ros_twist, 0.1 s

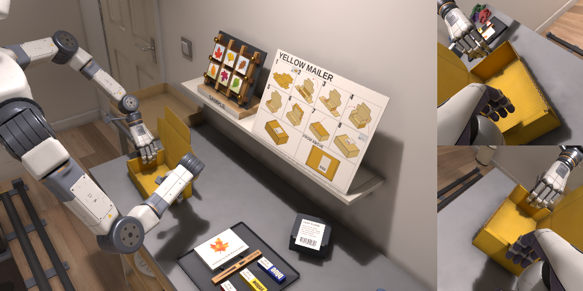R 479 -153 905, 0 -1 -100, 8 100 -1, 47, tips 15 16 124, 21 78 126, 4 78 125, -12 78 121, -28 80 109. L 502 131 893, 0 0 -100, 6 100 0, 50, tips 15 -14 124, 21 -79 126, 4 -79 125, -12 -80 122, -27 -82 109. Base. Camera -53 -1118 1899, 49 65 -58, 79 -61 -1

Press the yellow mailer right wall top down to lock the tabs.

right_twist: {linear: {x: -0.006, y: -0.007, z: -0.053}, angular: {x: 0.00, y: 0.00, z: 0.00}}
right_gripper: {position: 0.047}
right_thumb: {thumb_x: 0.000, thumb_y: 0.000, thumb_z: 0.000}
right_index: {index_x: 0.000, index_y: 0.000, index_z: 0.000}
right_middle: {middle_x: 0.000, middle_y: 0.000, middle_z: 0.000}
right_ring: {ring_x: 0.000, ring_y: 0.000, ring_z: 0.000}
right_little: {little_x: 0.000, little_y: 0.000, little_z: 0.000}
left_twist: {linear: {x: 0.000, y: 0.000, z: 0.000}, angular: {x: 0.00, y: 0.00, z: 0.00}}
left_gripper: {position: 0.050}
left_thumb: {thumb_x: 0.000, thumb_y: 0.000, thumb_z: 0.000}
left_index: {index_x: 0.000, index_y: 0.000, index_z: 0.000}
left_middle: {middle_x: 0.000, middle_y: 0.000, middle_z: 0.000}
left_ring: {ring_x: 0.000, ring_y: 0.000, ring_z: 0.000}
left_little: {little_x: 0.000, little_y: 0.000, little_z: 0.000}
cmd_vel: {linear: {x: 0.000, y: 0.000}, angular: {z: 0.00}}
